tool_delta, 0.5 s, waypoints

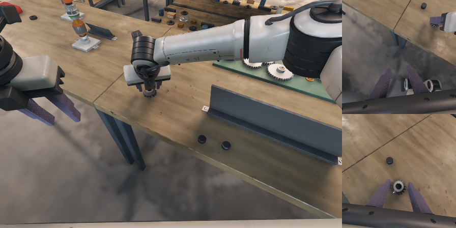R -82 443 450, -11 87 49, 98 0 21, 54. L -254 319 222, -4 98 17, 98 0 19, 48. Base. Camera 1302, 0 81 59, 100 0 0

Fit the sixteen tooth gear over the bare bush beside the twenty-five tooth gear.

R495500509499500500460 L500500500
